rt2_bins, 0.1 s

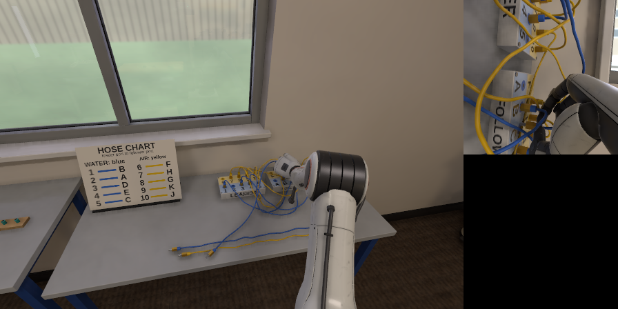R 826 -318 81, 50 -62 -60, 80 59 6, 0, tips 25 52 156, 27 78 158, 9 64 88, -15 61 79, -32 59 72. Base. Camera 30 139 775, 82 -15 -56, -18 -98 0

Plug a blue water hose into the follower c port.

0 131 126 128 128 128 128 255 128 128 128 128 128 128 128 128 128 128 128 128 128 128 128 128 128 128
